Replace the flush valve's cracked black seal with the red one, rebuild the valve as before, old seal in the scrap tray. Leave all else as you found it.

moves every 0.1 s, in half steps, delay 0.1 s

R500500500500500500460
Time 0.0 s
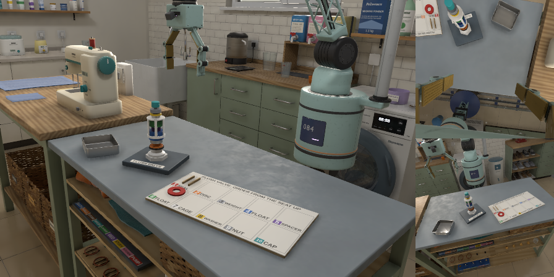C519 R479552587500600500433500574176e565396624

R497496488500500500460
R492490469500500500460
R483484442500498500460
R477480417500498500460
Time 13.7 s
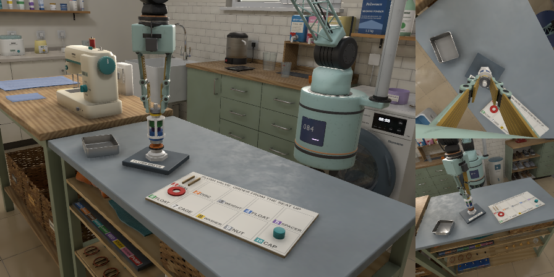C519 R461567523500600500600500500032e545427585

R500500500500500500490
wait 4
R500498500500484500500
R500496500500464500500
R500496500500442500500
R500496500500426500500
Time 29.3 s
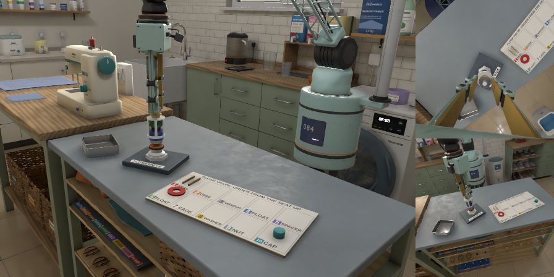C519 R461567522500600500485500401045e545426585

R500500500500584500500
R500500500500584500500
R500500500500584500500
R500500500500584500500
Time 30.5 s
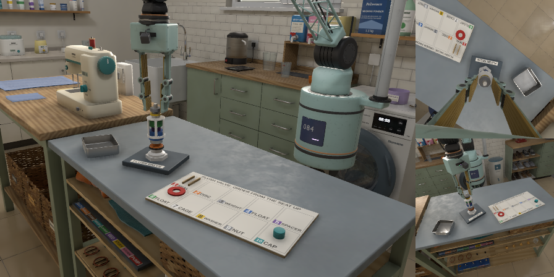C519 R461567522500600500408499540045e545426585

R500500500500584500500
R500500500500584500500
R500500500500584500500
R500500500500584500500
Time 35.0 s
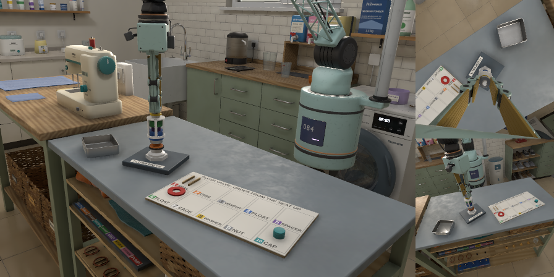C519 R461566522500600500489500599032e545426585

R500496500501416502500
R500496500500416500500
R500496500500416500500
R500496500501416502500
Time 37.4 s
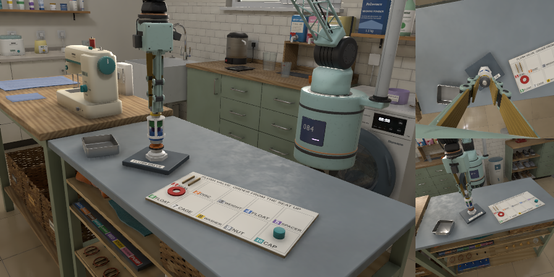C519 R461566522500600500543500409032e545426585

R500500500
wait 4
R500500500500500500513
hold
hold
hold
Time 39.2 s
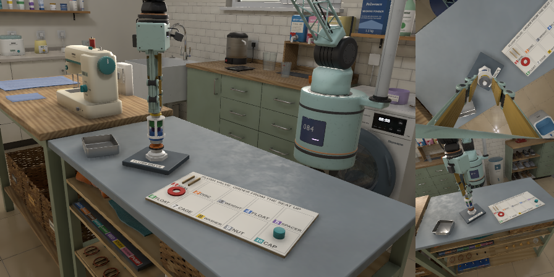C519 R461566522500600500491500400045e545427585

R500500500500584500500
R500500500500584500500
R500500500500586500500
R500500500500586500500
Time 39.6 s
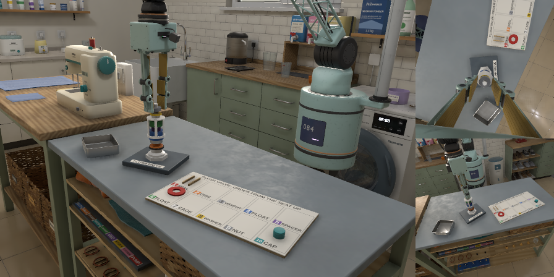C519 R461566522500600500436500423045e545427585

R500500500500584500500
R500500500500584500500
R500500500500584500500
R500500500500584500500
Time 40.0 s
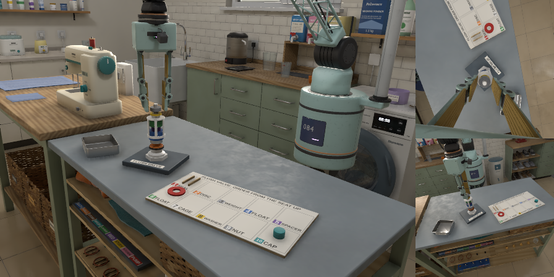C519 R461566522500600500403500474045e545426585

R500500500500584500500
R500500500500584500500
R500500500500584500500
R500500500500584500500
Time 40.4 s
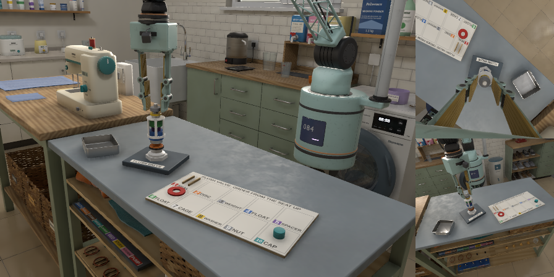C519 R461566522500600500406500534045e545426585

R500500500500584500500
R500500500500584500500
R500500500500584500500
R500500500500584500500
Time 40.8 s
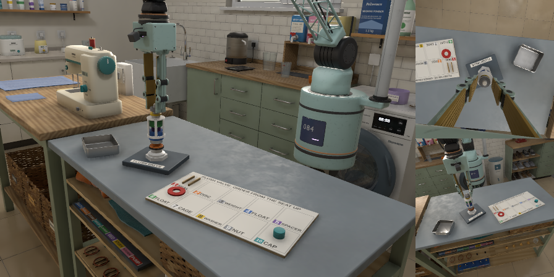C519 R461566522500600500442500582045e545426585

R500500500500584500500
R500500500500584500500
R500500500500586500500
R500500500500584500500
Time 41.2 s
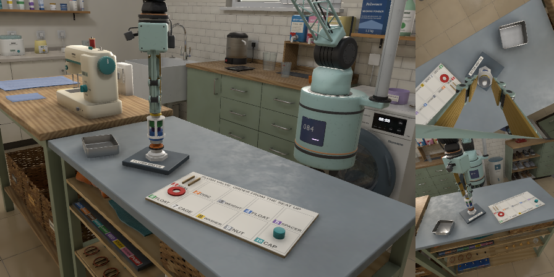C519 R461566522500600500500500600045e545426585

R500500500500584500500
R500500500500584500500
R500500500500584500500
R500500500500584500500
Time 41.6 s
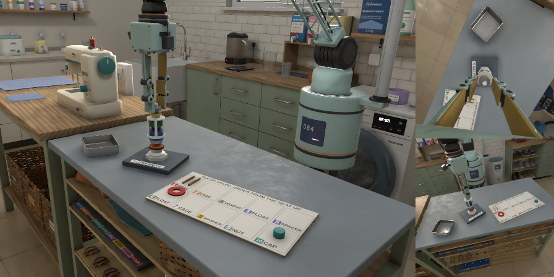C519 R461566522500600500557500582045e545426585

R500500500500584500500
R500500500500584500500
R500500500500584500500
R500500500500586500500
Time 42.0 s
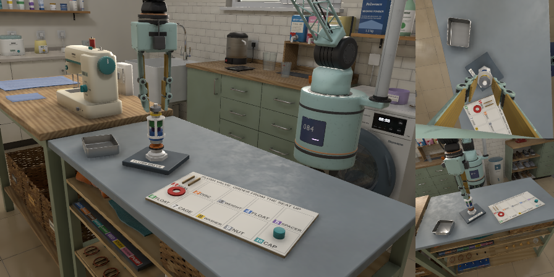C519 R461566522500600500594500535045e545427585

R500500500498584501500
R500500500498584501500
R501500502500568500500
R500500500500538500500
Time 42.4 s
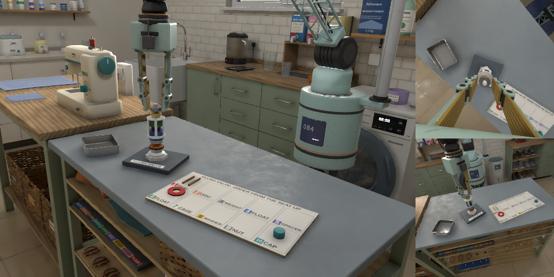C519 R461566523500600500597500475045e545426585

hold
hold
R500500500500498500460
R500500500500498500460
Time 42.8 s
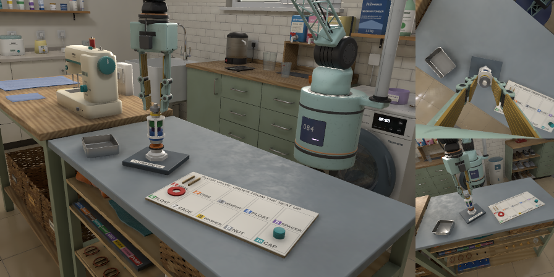C519 R461566523500600500594500466045e545426585

R500500500500500500460
R500500500500500500460
hold
hold
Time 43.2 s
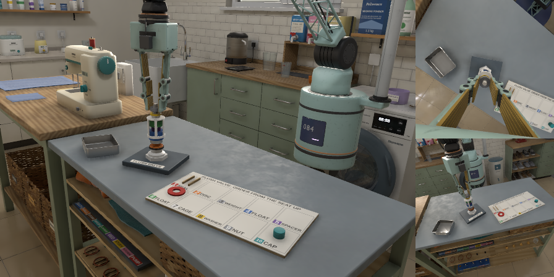C519 R461566523500600500594500466032e545426585

R500500500500492500500
R500498500500478500500
R500496500500456500500
R500496500500436500500
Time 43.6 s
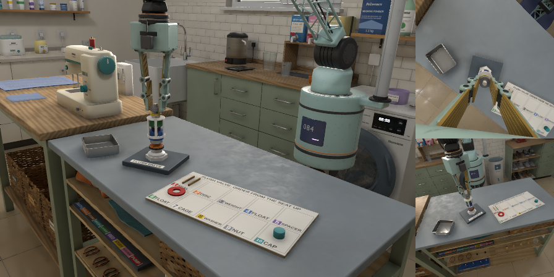C519 R461566523500600500597500476032e545426585

R500496500500422500500
R500496500500416500500
R500496500500414500500
R500496500500416500500
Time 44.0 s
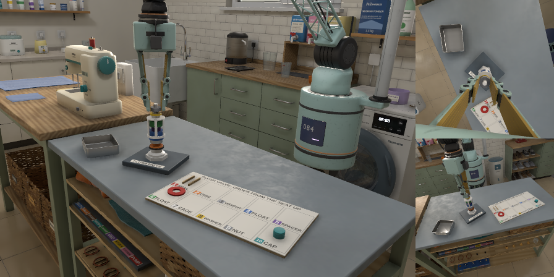C519 R461566523500600500595500532032e545426585

R500496500500416500500
R500496500500416500500
R500496500500416500500
R500496500500416500500
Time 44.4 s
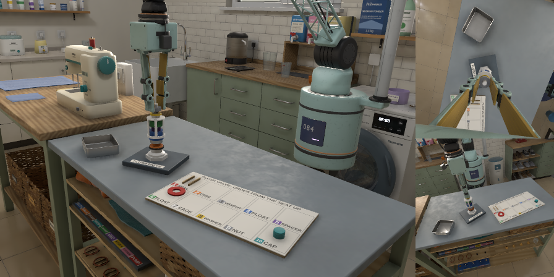C519 R461566522500600500560500580032e545426585

R500496500500414500500
R502496499501414502500
R502496499501416502500
R501496502500416500500
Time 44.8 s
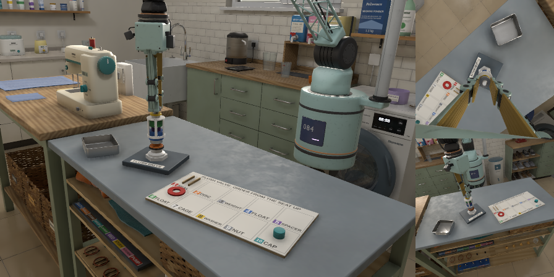C519 R461566522500600500503500600032e545426585

R501496502500416500500
R501496502500416500500
R501496502500416500500
R501496502500416500500
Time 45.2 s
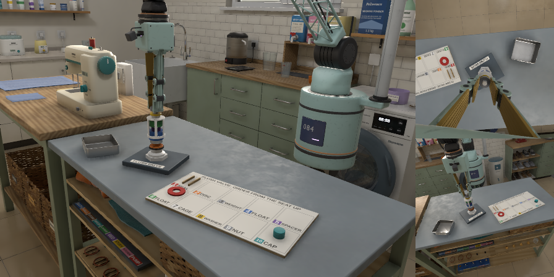C519 R461566522500600500445500584032e545426585

R501496502500414500500
R501496502500414500500
R501496502501416502500
R501496502500416500500
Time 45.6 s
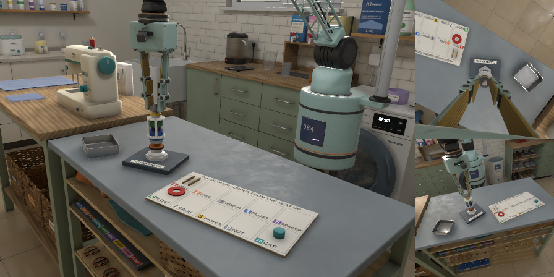C519 R461566522500600500407500537032e545426585

R501496502500416500500
R501496502501414502500
R501496502501416502500
R501496502500416500500
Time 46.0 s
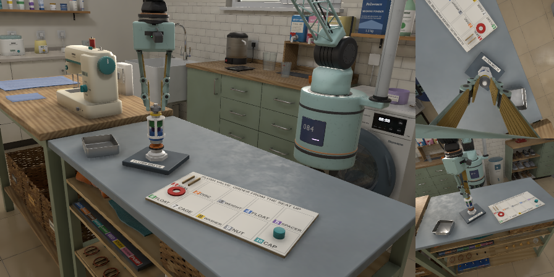C519 R461566522500600500403500477032e545426585

R499496503501416502500
R499496503501416502500
R500496500500416500500
R500496500500414500500
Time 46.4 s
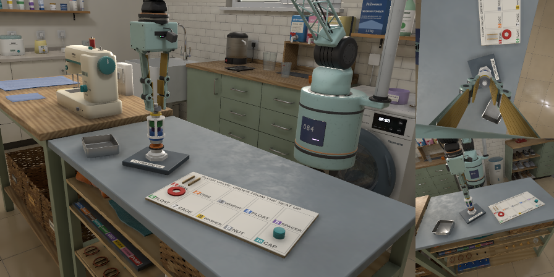C519 R461566522500600500433500426032e545426585

R500496500501414502500
R498496501500416500500
R498496501500416500500
R498496501501416502500
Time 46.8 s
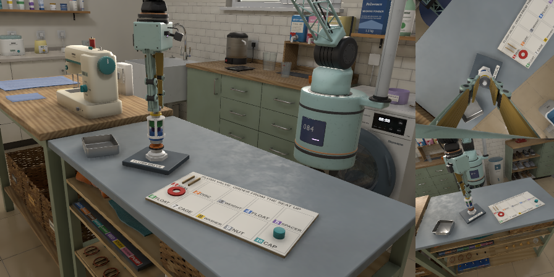C519 R461566522501600500488500401032e545426585

R500496500501416502500
R500496500500428500500
R500496500500458500500
hold
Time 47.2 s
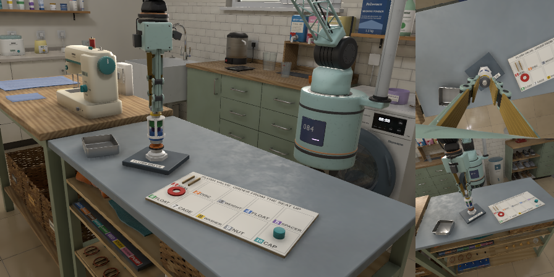C519 R461566522500600500541500409032e545426585

hold
R500500500500500500500
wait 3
R500500500500500500513
hold
hold
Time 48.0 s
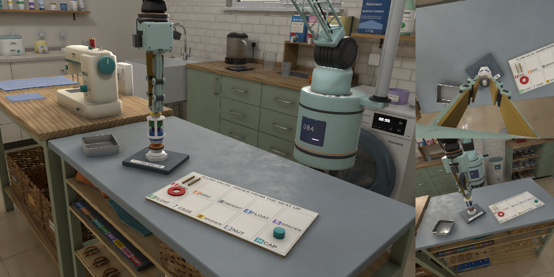C519 R461566522500600500543500410032e545426585

hold
hold
R500500500500510500500
R500500500500528500500
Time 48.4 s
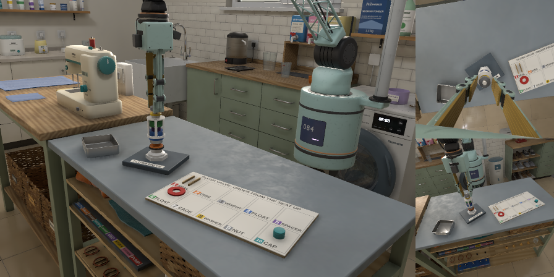C519 R461566522500600500543500410045e545426585

R500500500500550500500
R500500500500568500500
R500500500500580500500
R500500500500584500500
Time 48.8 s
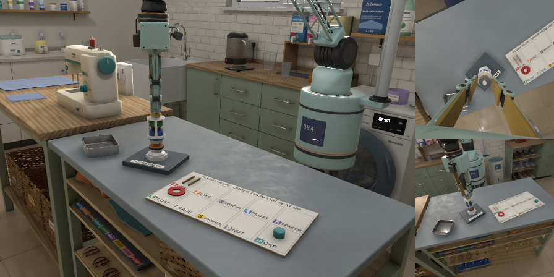C519 R461566522500600500512500401045e545426585

R500500500501584502500
R500500500501584502500
R500500500500584500500
R498500501500584500500
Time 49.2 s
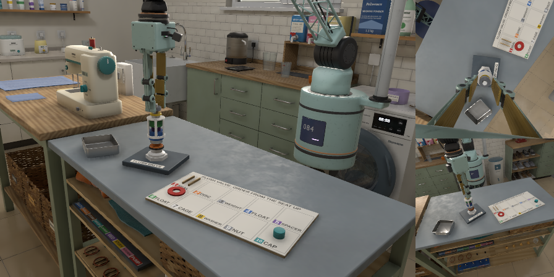C519 R461566522500600500454500411045e545426585

R500500500500582500500
R502500499500582500500
R500500500500584500500
R498500501500584500500
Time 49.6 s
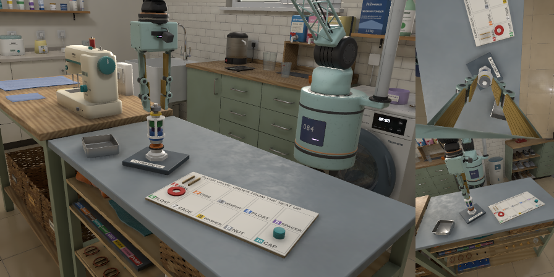C519 R461566522500600500412500453045e545426585

R500500500500584500500
R500500500500584500500
R500500500500584500500
R500500500500584500500
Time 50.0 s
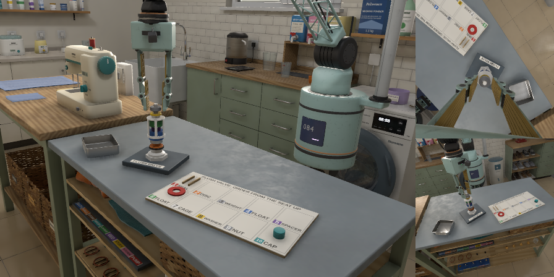C519 R461566522500600500401500512045e545426585

R500500500500582500500
R500500500500582500500
R500500500500584500500
R500500500500584500500
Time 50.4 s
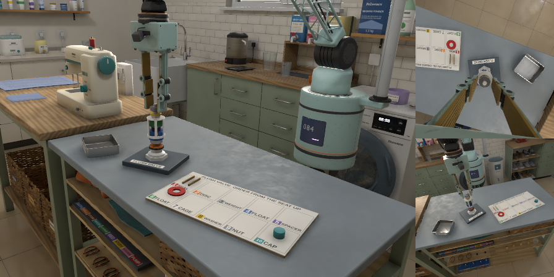C519 R461566522500600500425500566045e545426585

R500500500500584500500
R500500500500584500500
R500500500500584500500
R500500500500584500500
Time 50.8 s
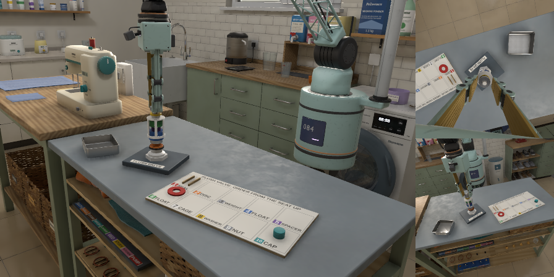C519 R461566523500600500476500597045e545426585

R500500500500582500500
R500500500500562500500
R500500500500530500500
hold
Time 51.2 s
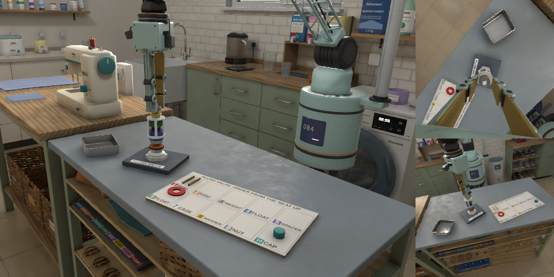C519 R461566523500600500531500595045e545426585

R500500500500500500460
R500500500500498500460
R500500500500498500460
hold
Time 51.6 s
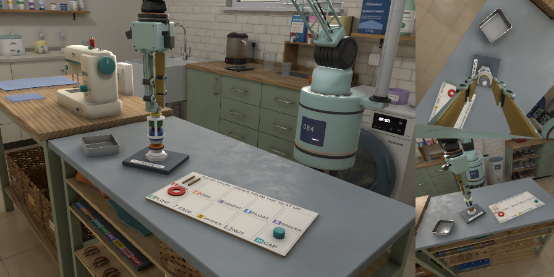C519 R461566523500600500534500594042e545426585

R502500499500500500463
hold
hold
R501500502500490500500
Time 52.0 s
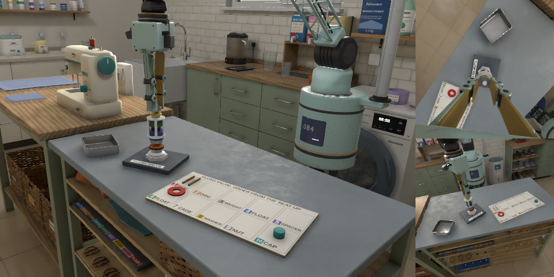C519 R461566522500600500534500594032e545426585

R501498502500474500500
R501496502500452500500
R502496499500432500500
R502496499500420500500
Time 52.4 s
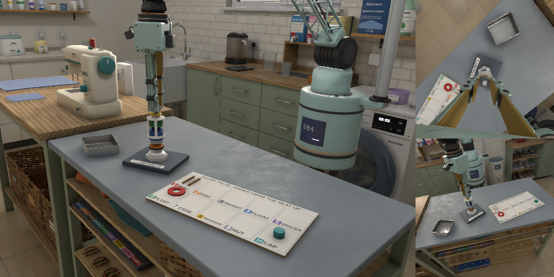C519 R461566522500600500510500599032e545426585

R501496502500416500500
R501496502500414500500
R501496502500414500500
R501496502500416500500
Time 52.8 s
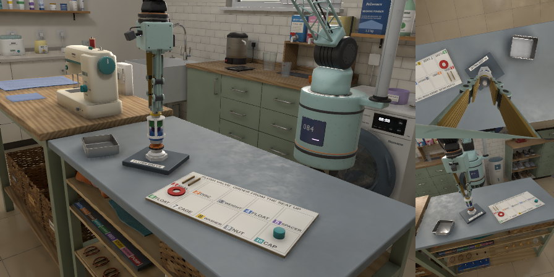C519 R461566522500600500452500588032e545426585

R501496502500416500500
R501496502500416500500
R501496502500414500500
R501496502500414500500
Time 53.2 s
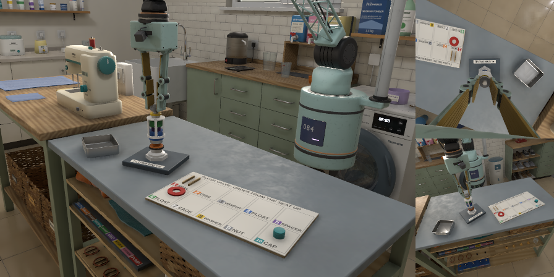C519 R461565522500600500411500545032e545426585

R501496502500416500500
R501496502500416500500
R501496502500416500500
R501496502500414500500
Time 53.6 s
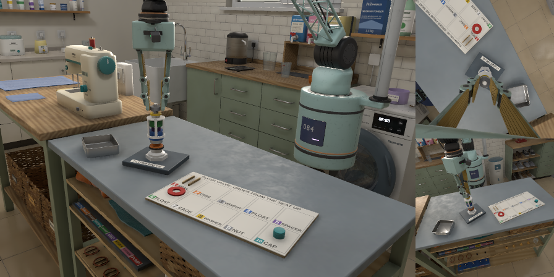C519 R461565522500600500401500486032e545426585

R501496502500416500500
R499496503500416500500
R498496501502416499500
R498496501500414500500
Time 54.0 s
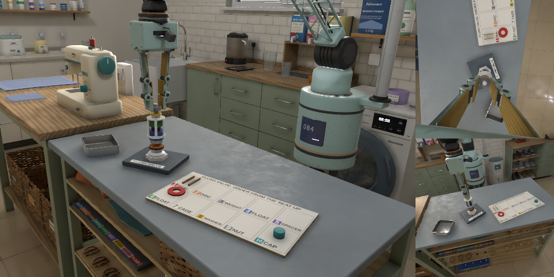C519 R461565522500600500427500432032e545426585

R500496500500414500500
R500496500500416500500
R500496500500416500500
R498496501500416500500
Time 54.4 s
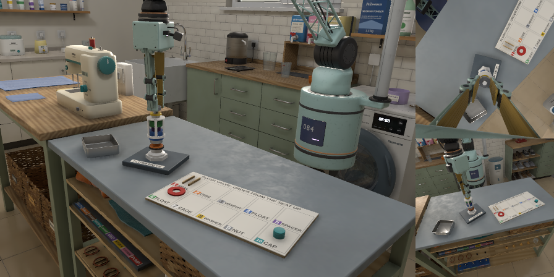C519 R461565522500600500479500402032e545426585

R498496501501416502500
R500496500500428500500
R500496500500460500500
R500494500500488500500
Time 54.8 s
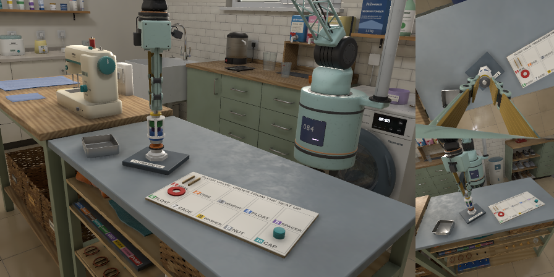C519 R461565522500600500533500405032e545426585

hold
hold
hold
R500476500
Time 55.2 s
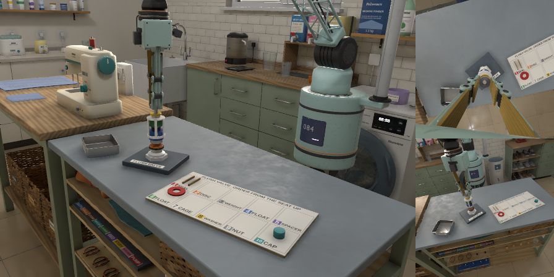C519 R461564522500600500534500406032e546425585

R502452499
R506432494
R511434483500506500500
R530452459502530499500
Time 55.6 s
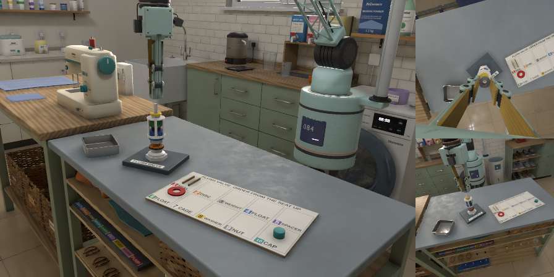C519 R462554522499600499534500406032e548422587

R550474434502556499500
R561504414502570499500
R566522411500574500500
R566536414499572498500
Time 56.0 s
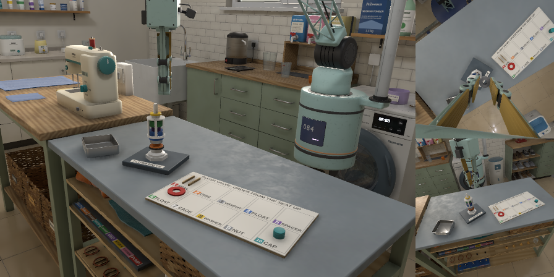C519 R472550508500600501495501400032e554421581

R565544417497572499500
R561554417497572499500
R559554418497572499500
R559552418497570499500
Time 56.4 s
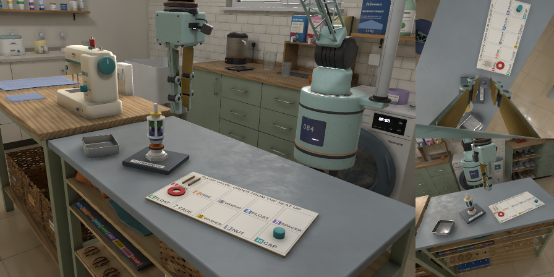C519 R485560490500600501445501416032e558426570

R562552419497570499500
R562552419497572499500
R560554420498572501500
R561554417497572502500
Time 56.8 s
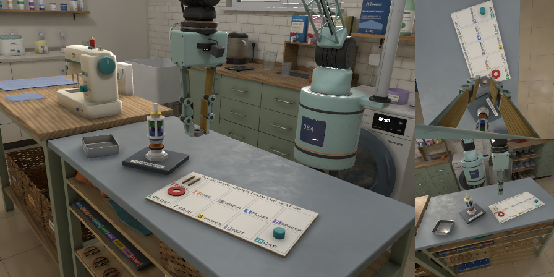C519 R497570474500600501411501454032e562434558

R562554416496572501500
R564554415496574501500
R564556415497574499500
R564556415497574499500
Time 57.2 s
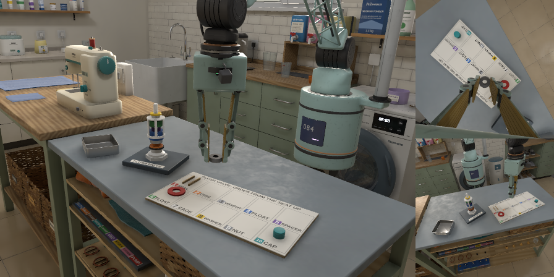C519 R510582456500600501400500505032e567443545

R564556415497576499500
R562560419496574501500
R558566424497572502500
R546570439497558502500
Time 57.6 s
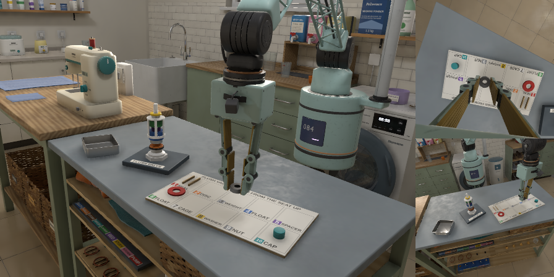C519 R523594439500600501417499555032e573456533

R525568462497530499500
R509556485
R501540497
R499524503
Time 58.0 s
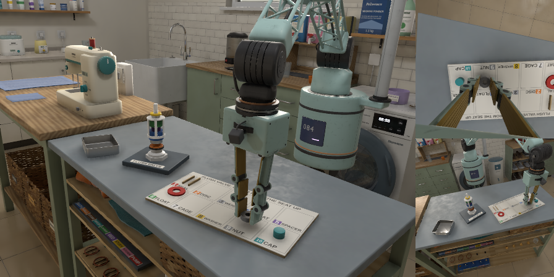C519 R528607432500600501429499571032e575467525

R499508503
R500502500498500501500
hold
hold
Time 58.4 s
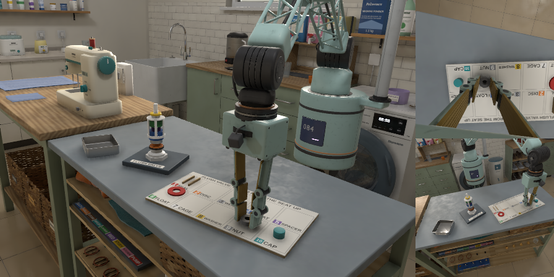C519 R528608432500600500429500571032e575468525

R500502500500500500512
hold
hold
hold
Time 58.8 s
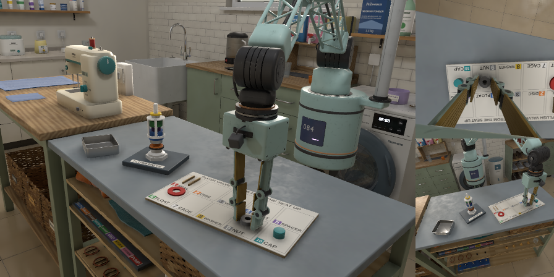C519 R528609432500600500429500571044e575468525

R500488500
R500466500
R490442511500500500508
R473428535
